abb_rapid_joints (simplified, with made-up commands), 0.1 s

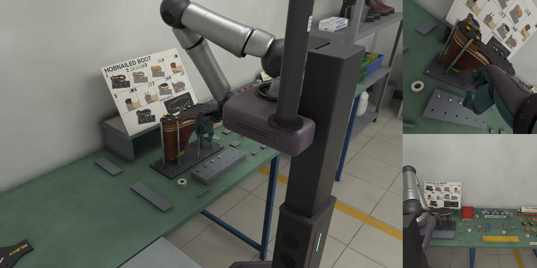R joints -21 71 -16 134 3 -60 26, 373 -2 158, 3 -1 -100, 99 -14 3, 8, tips 18 30 106, 18 64 108, 6 43 74, -10 40 66, -21 39 60. Torso joints 940. Base. Camera -424 847 846, 60 -63 -49, -73 -69 0
MoveAbsJ [-21.1,71.0,-16.0,134.4,3.1,-59.8,26.4], v10, fine, tool0;
g_MoveTo 8.3;
Set_thumb [17.6,30.5,106.1];
Set_index [17.7,64.1,107.7];
Set_middle [6.1,43.4,73.8];
Set_ring [-9.6,40.2,65.9];
Set_little [-21.4,38.9,59.6];
Set_torso [939.6];
Set_base [0.0,0.0,0.0];

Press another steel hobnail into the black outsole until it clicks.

MoveAbsJ [-23.6,83.7,-12.1,125.9,6.2,-64.9,24.6], v600, fine, tool0;
g_MoveTo 8.1;
Set_thumb [17.6,30.4,106.0];
Set_index [17.7,63.9,107.6];
Set_middle [6.5,43.2,73.8];
Set_ring [-9.7,40.2,65.6];
Set_little [-20.9,39.5,58.9];
